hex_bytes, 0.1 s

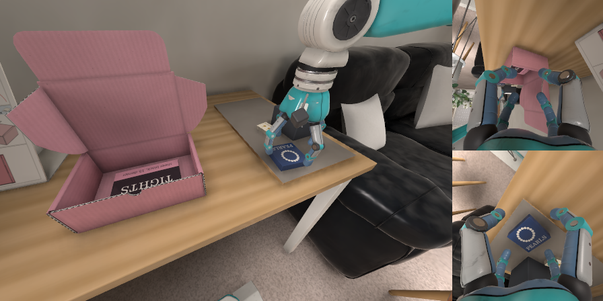R 147 206 270, 1 100 0, -28 0 96, 95, tips 0 -54 123, 54 0 123, 0 54 124, -54 0 123. L -371 129 80, 43 76 49, -89 45 8, 50, tips 0 32 123, 31 0 123, 0 -32 123, -32 0 123. Base. Head -26 39. Camera 1036, 0 63 77, 100 0 0

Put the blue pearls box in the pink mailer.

7898868798008008003F380080080080080080080080080080080080080080080080080080099F800800800800800800800800800800800800800800800800800
